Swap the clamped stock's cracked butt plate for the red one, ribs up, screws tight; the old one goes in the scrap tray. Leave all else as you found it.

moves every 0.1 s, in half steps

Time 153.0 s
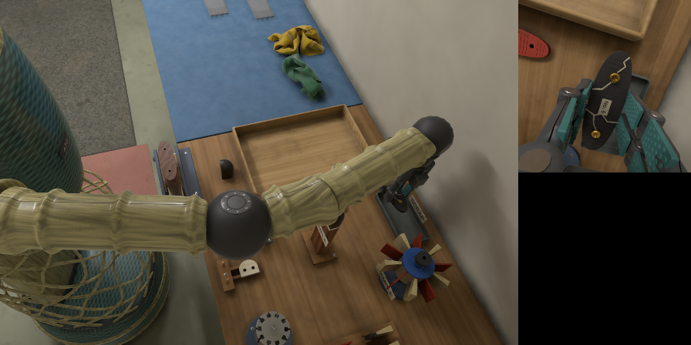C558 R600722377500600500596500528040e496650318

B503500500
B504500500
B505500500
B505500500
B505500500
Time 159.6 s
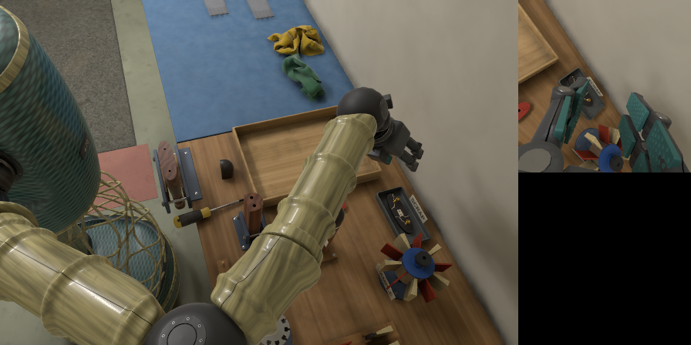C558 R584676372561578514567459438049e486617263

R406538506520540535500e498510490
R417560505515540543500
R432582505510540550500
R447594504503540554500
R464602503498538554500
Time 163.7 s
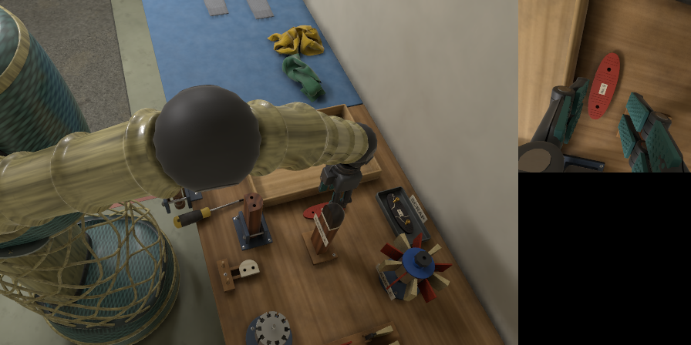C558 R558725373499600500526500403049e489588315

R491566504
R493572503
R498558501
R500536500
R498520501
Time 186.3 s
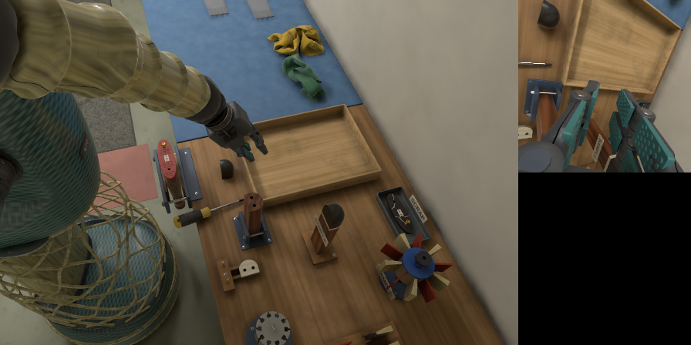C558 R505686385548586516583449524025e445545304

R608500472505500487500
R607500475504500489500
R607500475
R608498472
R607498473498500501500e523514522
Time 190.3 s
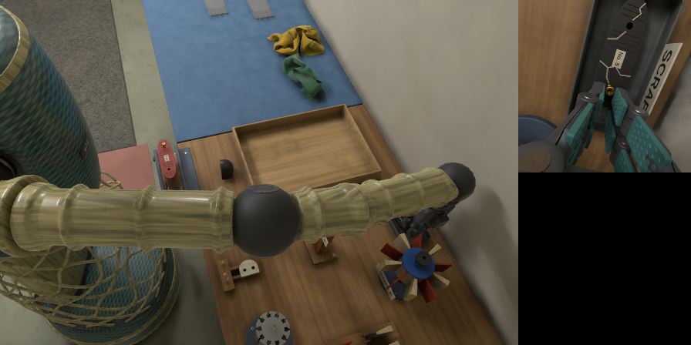C558 R614737357501600500596499529010e507642317

hold
hold
R500498500500500500497
hold
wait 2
R498492501
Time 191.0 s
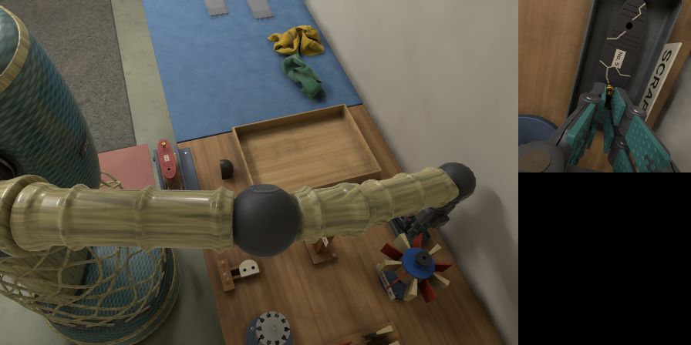C558 R614737357501600500596499529010e507642317

R498480501
R500454500
R498430501
R494408501e490438492
R487396501e486426489
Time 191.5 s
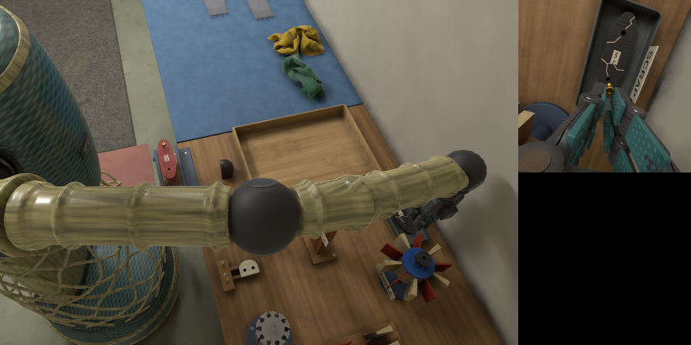C558 R614726357501600500596499529010e506633315

R479390503e483422481
R471394504e478422477
R460398505
R447404509
R432414511
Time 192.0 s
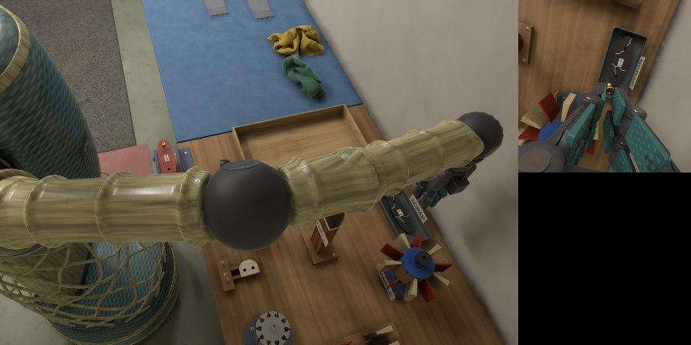C558 R605695359501600500596499529010e499610307

R420426512
R409440513e452418458
R401454514e451422461
R396468517e451432461
R393480516
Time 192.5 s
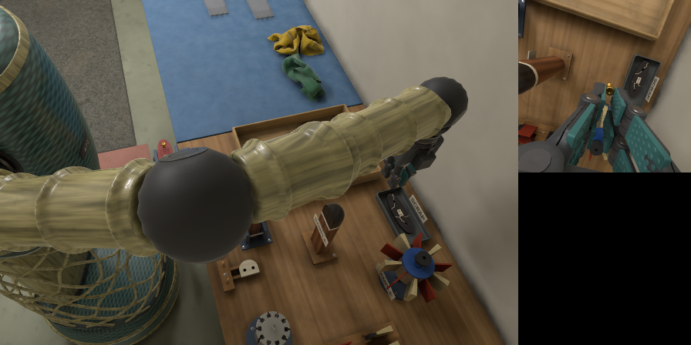C558 R580679363502600500596498529010e485588295

R390492515
R390498515
R389500518e458454475
R391502517499502503500e457454482
R389502518e459460483
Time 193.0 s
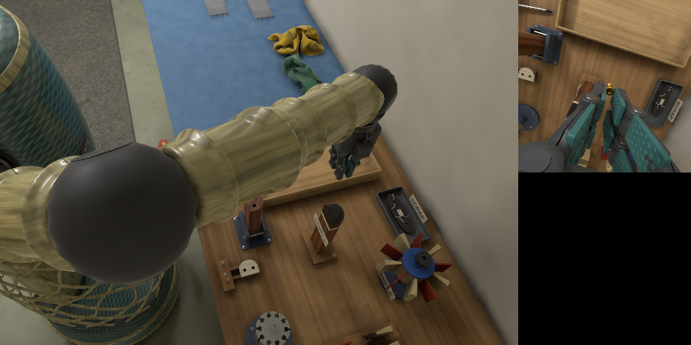C558 R550678367501600500596499528010e473574286

R389502518e459464483
R391500517e460464485
R391502517e461464487
R389502518e461466491
R389502518e461466496
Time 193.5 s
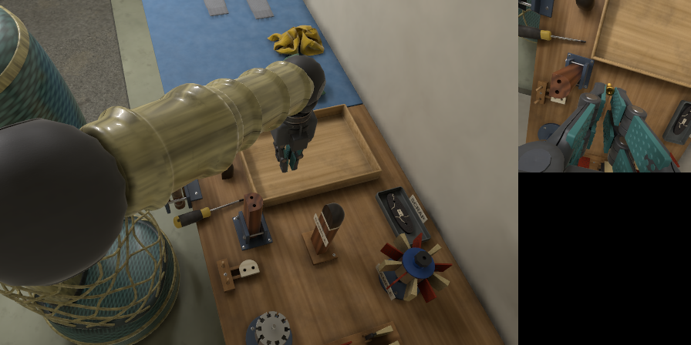C558 R523678371501600500596499528010e461563283

R391502517e462468498
R391502517e463468501
R389502518e462468504
R390500519e464468508
R390502519e463470510
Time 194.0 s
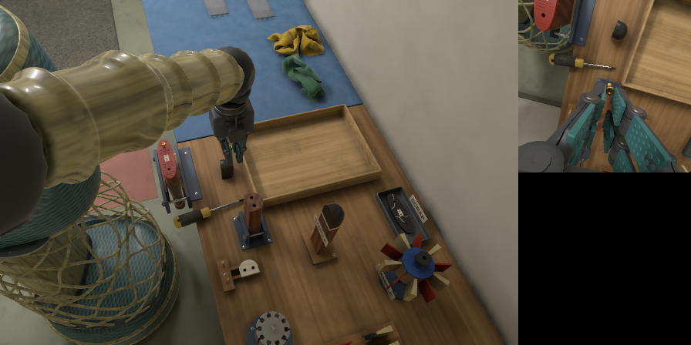C558 R493678375501600500596499528010e450554284

R391502517e463470515
R391504517e464470518
R394512518e470472525
R404536515e487478543
R418558513e502482563
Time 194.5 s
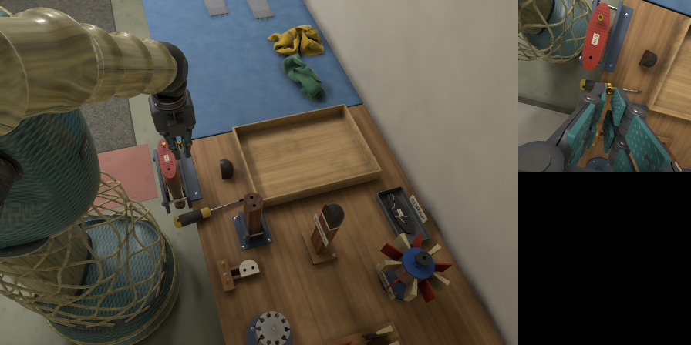C558 R461682380501600500596499528010e441545292

R445572510
R470576507
R486562504
R496544502
R497522499
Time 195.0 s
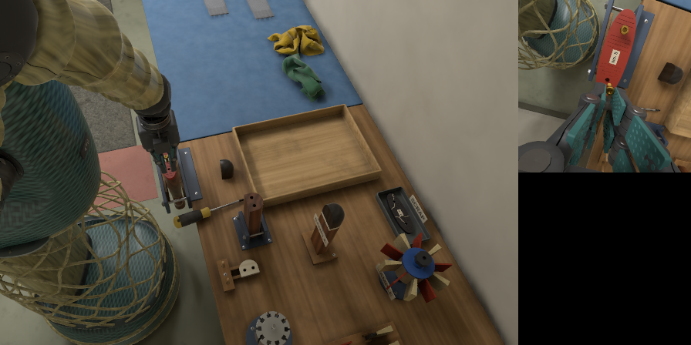C558 R453699382500600499596500528010e447545310

hold
R500500500
hold
hold
hold
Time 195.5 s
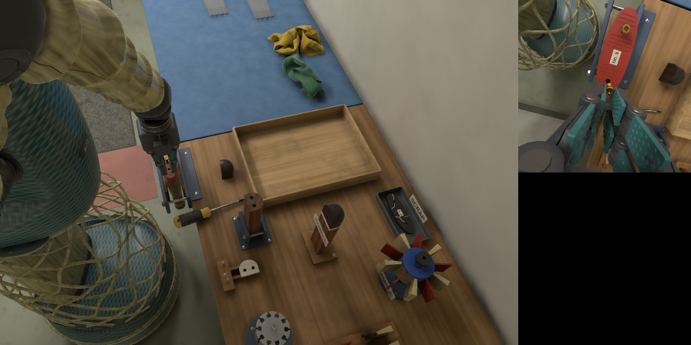C558 R453700382500600500596500528010e447545311

R500502500
R500506500e499498512
R500510500
R500510500
R499510498
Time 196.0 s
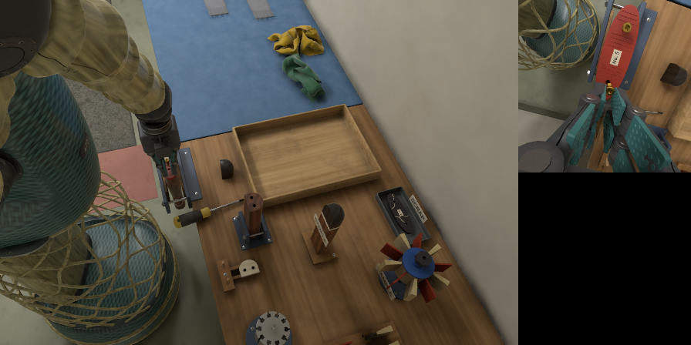C558 R453702381500600500596500528010e448545313

R501510497
R502512499
R501512502
R499512503
R500510500
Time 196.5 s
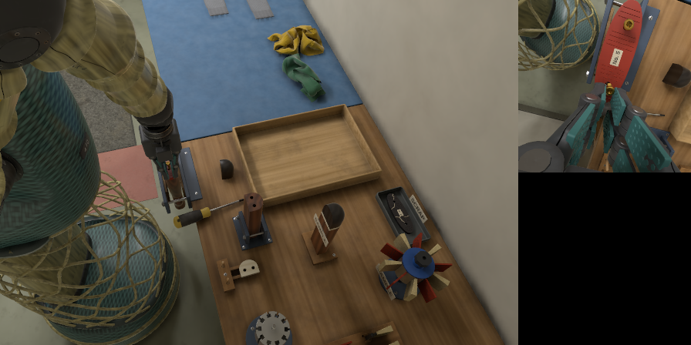C558 R454705381500600500596500528010e449546317

R500510500
R500510500
R500498500
hold
hold
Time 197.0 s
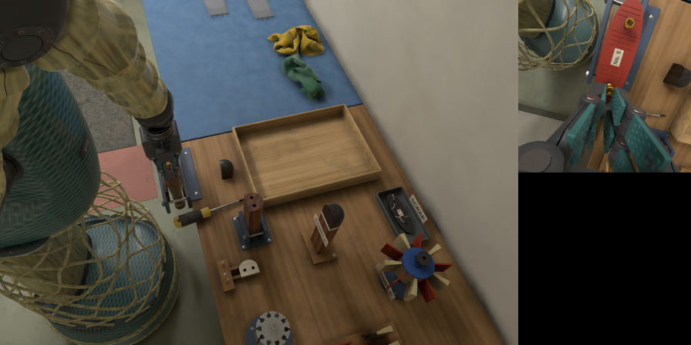C558 R454706381500600500596500528010e449546318

hold
hold
hold
R500496500496500506500
R500494500493500510500
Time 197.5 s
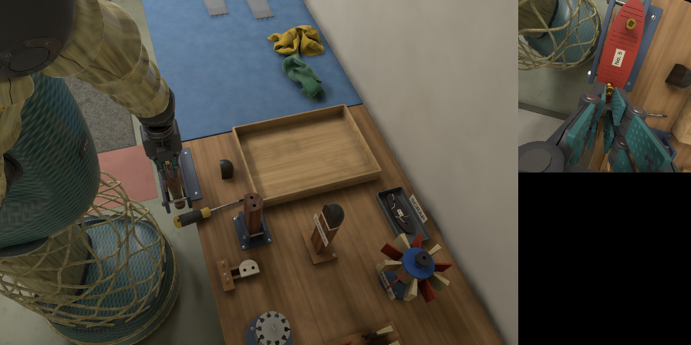C558 R453705381498600498596503528010e451547316

hold
hold
hold
hold
R500500500
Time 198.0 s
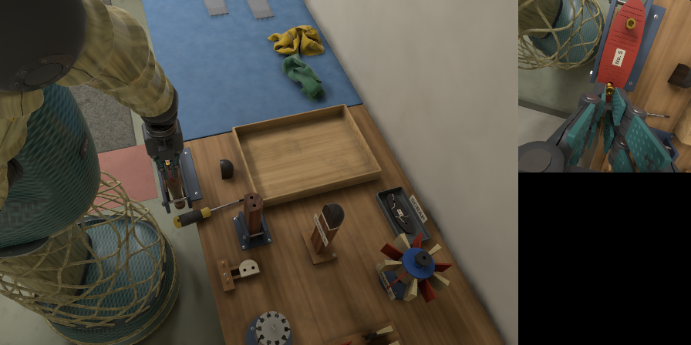C558 R454705381496600497596505528010e453549314

hold
hold
hold
hold
R503502501
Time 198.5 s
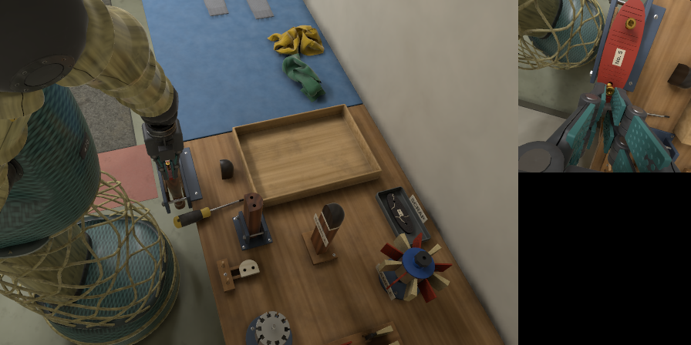C558 R454705381496600497596505528010e453549314

R501504502
R500508500
R500510500
R500512500
R500512500
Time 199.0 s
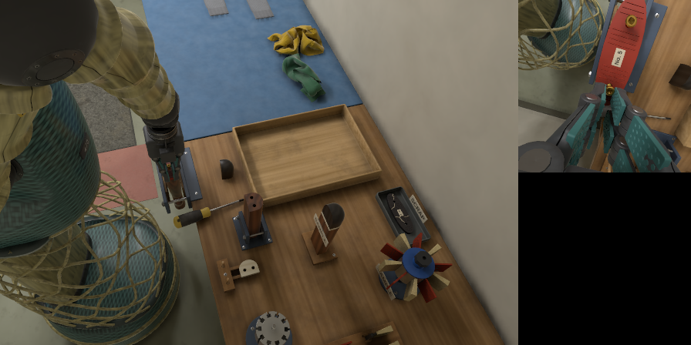C558 R454708381496600497596505528010e454550317

R500510500
R500500500
R501500502
hold
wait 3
R505500502
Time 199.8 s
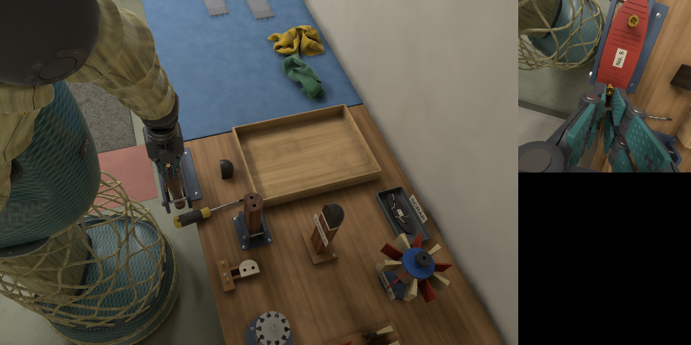C558 R454708381496600497596505528010e455550317

R505502502
R508502503
hold
hold
R501500502500500500500
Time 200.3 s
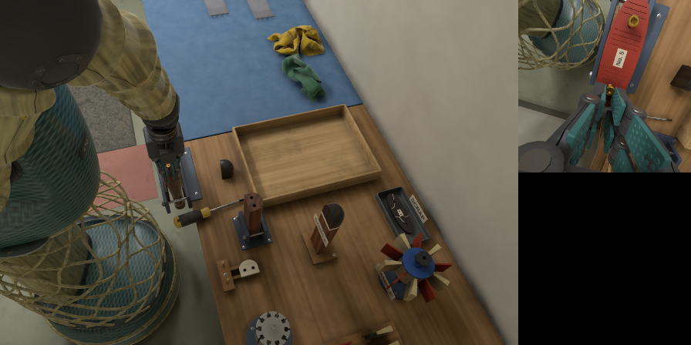C558 R454708381495600497596505529010e455550316

hold
hold
hold
R500500500500500500500
hold
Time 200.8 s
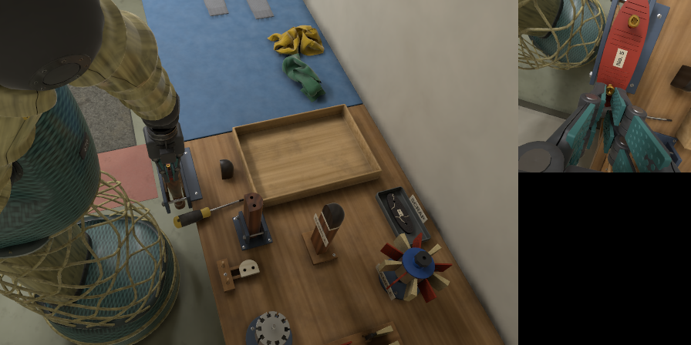C558 R454708381495600497596505529010e456550316

hold
hold
R498500501500500500515
hold
hold
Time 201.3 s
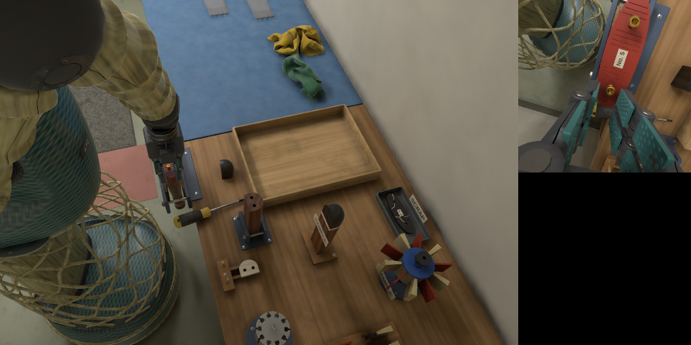C558 R453708381495600497596505529024e455550316

hold
R503496501
R505486502499502498500
R505472502
R503454501
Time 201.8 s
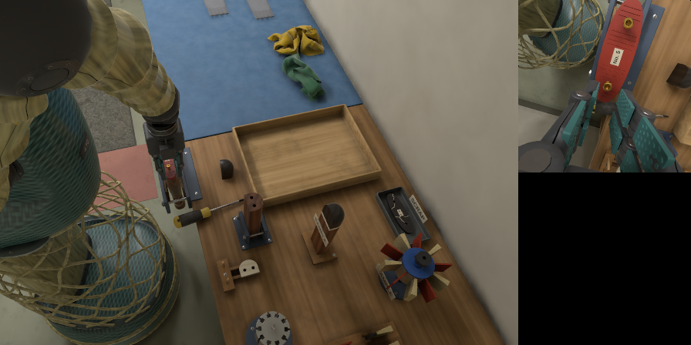C558 R454704382496600496596505528025e454549314

R502448499
R500468500
hold
R502500504
hold
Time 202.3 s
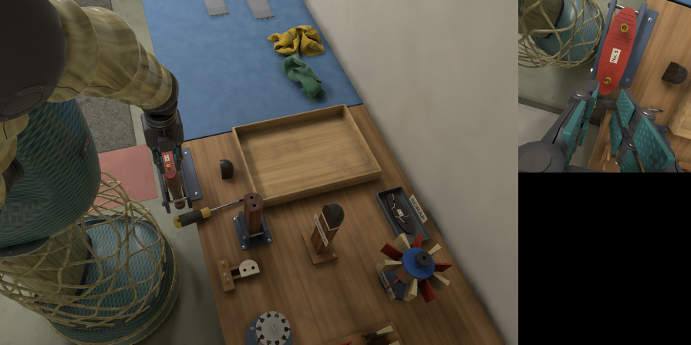C558 R455698382496600496596505528025e451548306

R499500498 B499500500
B493500500
B482500500
B469500500
B458500501
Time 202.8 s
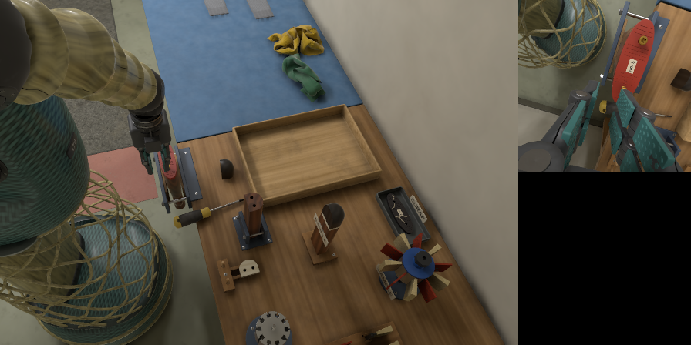C558 R445698381496600496596505528025e443549306

B449500501
B443500501
B438500501
B436500501
B437500501
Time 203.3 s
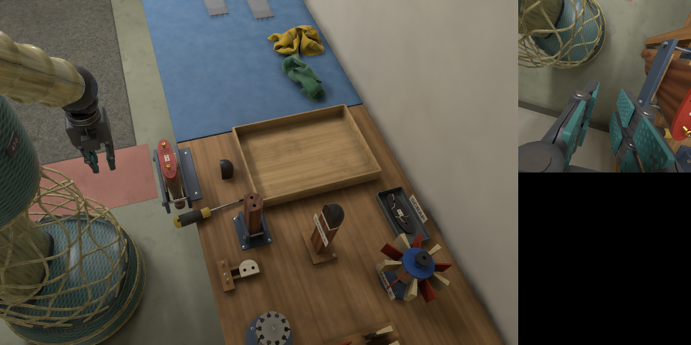C558 R412698381496600496596505529025e412548306

B440500500
B446500500
B455500500
B465500501
B476500500
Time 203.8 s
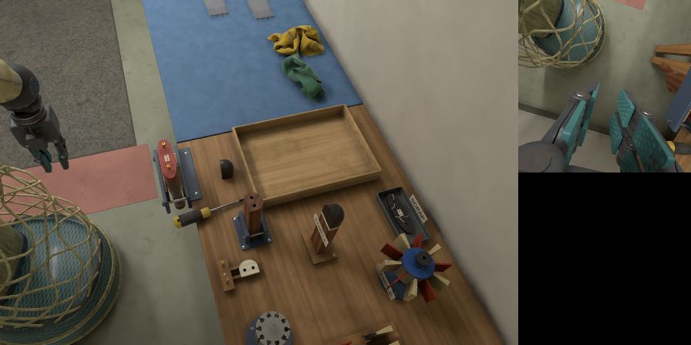C558 R387698381496600496596504529025e385548306

B489500500
hold
hold
R503476501
R507454497501504497500
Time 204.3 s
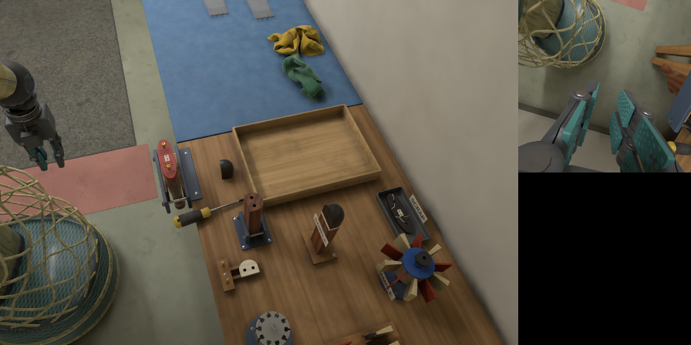C558 R386694381496600497596505528025e382548304

R546466486504516489500
R589490474505528482537e465480490
R608500472509538476500e456470514
R608500472514546472500e447462538
R603498470516552468500e439454569
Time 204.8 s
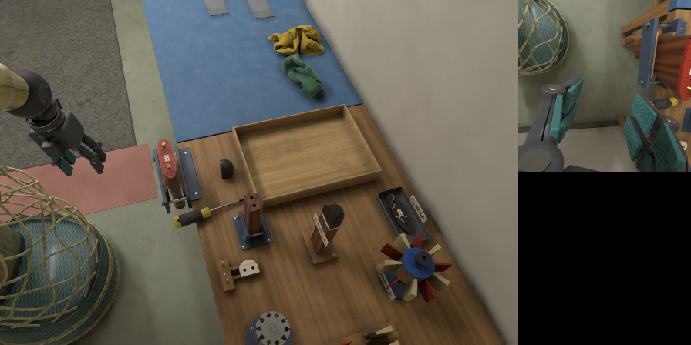C558 R411692374515599504599485495062e372542302

R600498470519552469500e435452604
R574498479517538475500e448464594
R543498489510522484500
R525500493508514490500e480490549
R524500491507512492500e483490550
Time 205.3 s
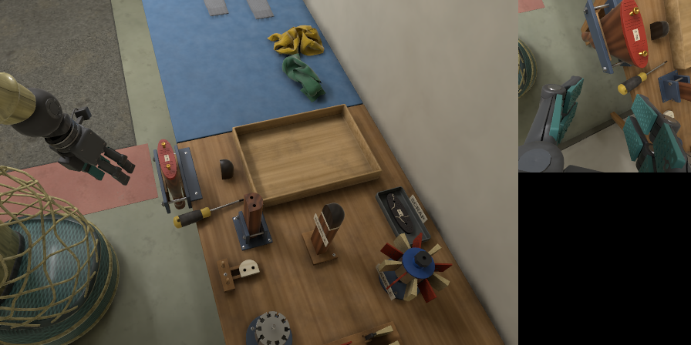C558 R426692370533594509590472467062e362535318

R523500494507512492500e481492555
R524500495507514490500e477492570
R522500494507514492500e470492593
R519500494506512495500e485496558
R522500494506512493500e519506474
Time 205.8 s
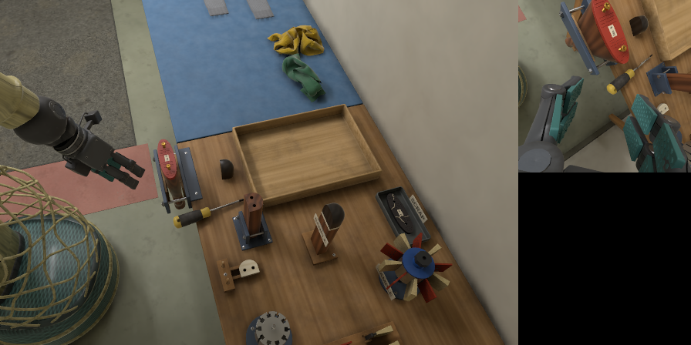C558 R432692368540591511583469454062e357534334

R529504491509514491500e555520394
R536506488513516490500e571534362
R535508490515516489500e569542372
R532508494515518489500e557544399
R533508496513518490500e548542418
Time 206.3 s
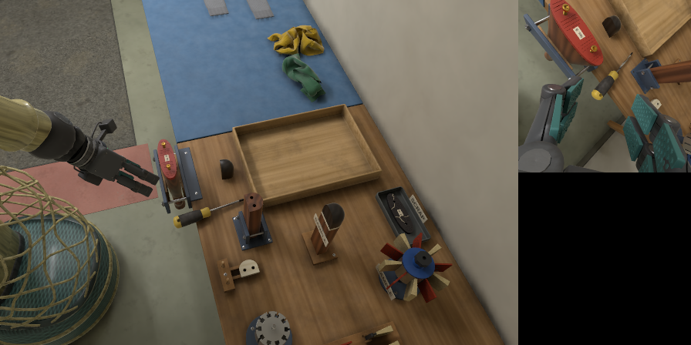C558 R441694366550585514572469438062e373542306

R533510491513518490500e544540434
R541522488520522486500e564562418
R553542487529530482500e589596396
R561558483537534481500e598618398
R552572485539532480500e597628418
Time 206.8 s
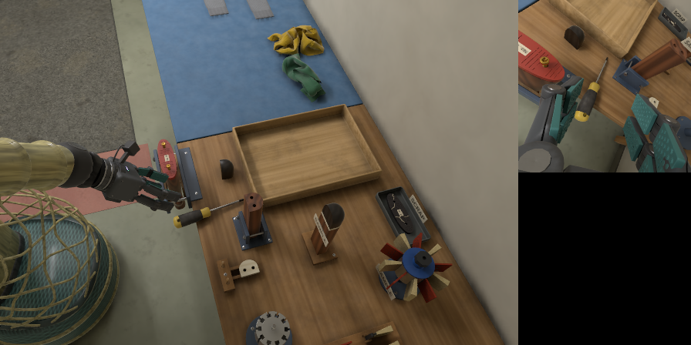C558 R453703362563575519552477418062e393563284

R540582491537530481500e594630442
R525584497535524484500e586638448
R514582498531520486500e572640445
R505568498524514489500
R502550499515508493500
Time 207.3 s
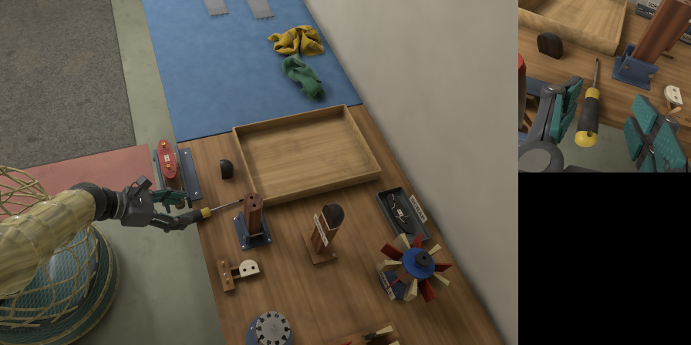C558 R460725360578559523530499405062e413597270

R499526503
R497510503502500499500
hold
R499500498500500500500
hold
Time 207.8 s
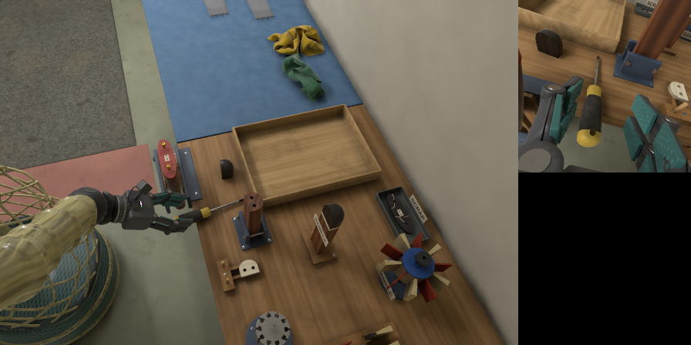C558 R460727360578558524529500404062e415603268

R500508504504498489500
R499520507510494478500
R500528504512492468500e524598471
R500528504515490460500e524610476
R499528507517490455500e525614482
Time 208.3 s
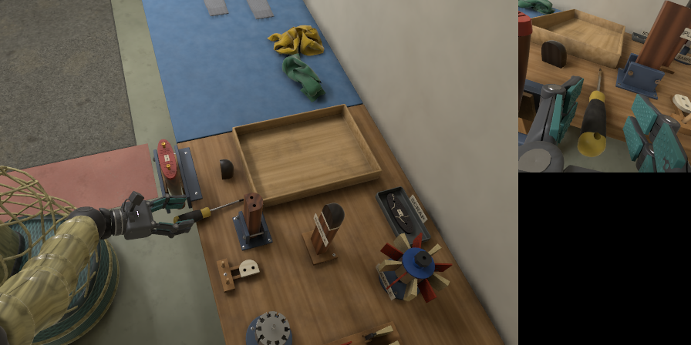C558 R460733362588533533535501406062e420621263

R498530505517490455500
R500536504514494463500
R502544504510496473500
R503538507
R505524506502498495500
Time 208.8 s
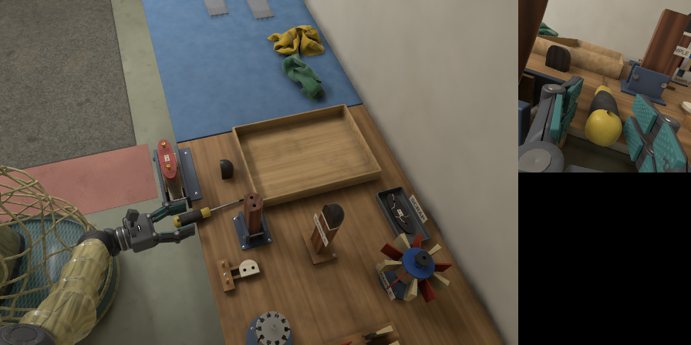C558 R461743363592508539539500408062e424646263

R504510505
hold
R500500500
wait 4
R498500501
hold
hold
R500500500
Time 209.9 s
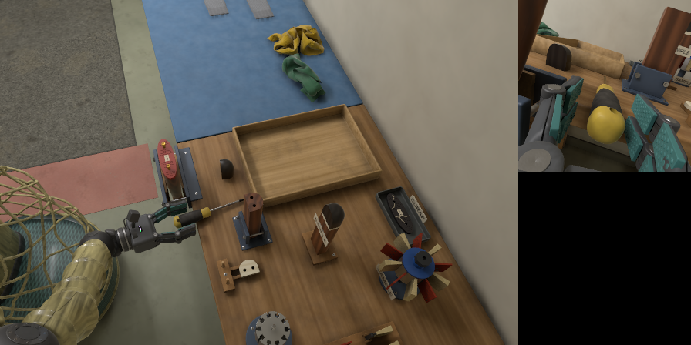C558 R461743363592507540540500408062e425647264

R499500498500500500460
R499500498500500500460
R500500500500500500460
R501500502500500500464
hold
hold
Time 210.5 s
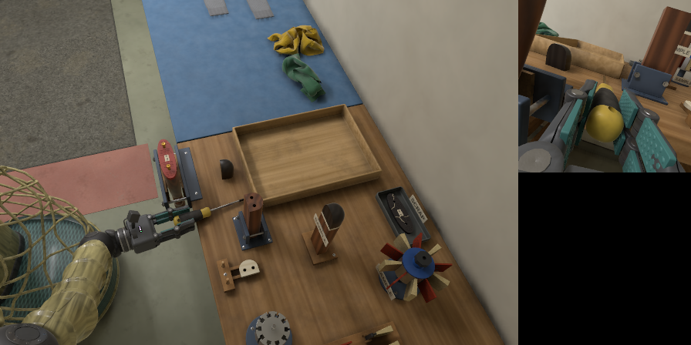C558 R461743363592507540540500408031e425647264

R500488500499500503500
R500474500496500506500
R500450500490500518500e478434475
R500430500486500528500
R498420501486498533500
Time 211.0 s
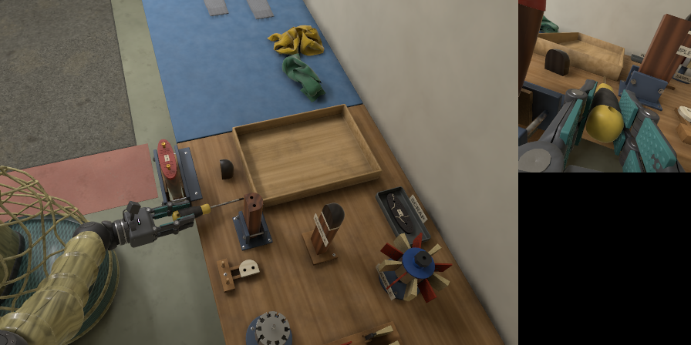C558 R461734362590521538539500408031e420633259

R496424502484498532500
R498430501480498529500e459358516
R500434500479496525500e458354533
R500440500468488517500
R498448501453476508500
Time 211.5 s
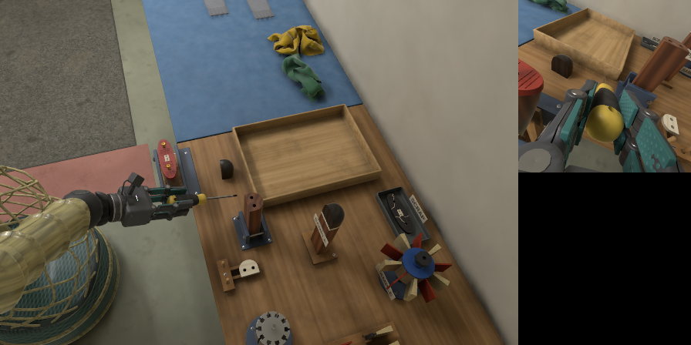C558 R461717363580548536543494410031e409595264

R498454501445470501500
R500452500441464501500e439348631
R499450498439458501500e421348650
R499444498437454502500
R500438500434444504500
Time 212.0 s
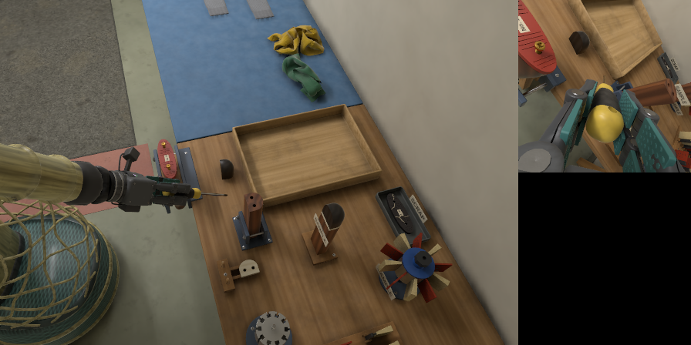C558 R460702362566569530572453450031e390556298

R502434499428434506500
R501432497432426509500
R500430500435424512500
R500430500441420516500
R499432503447416518500e468484488
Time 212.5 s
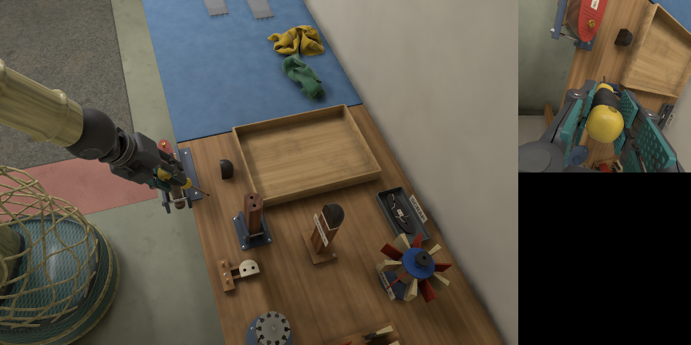C558 R459683363541589519581455537031e366537325

R499432507453412522500
R498434514459410525500
R496438524465408529500
R493444534471408529500
R489458549480406523500
